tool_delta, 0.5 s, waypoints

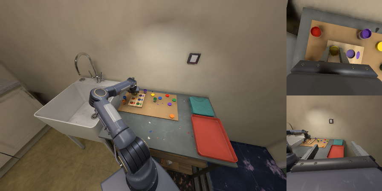R 463 281 -117, 1 10 99, 100 -5 -1, 110. L -88 655 739, 4 90 43, 100 0 -10, 31. Base. Head 56 43. Camera 1506, 0 68 73, 100 0 0

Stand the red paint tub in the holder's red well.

R500500500500500500500 L503500493500500500512 B500500500
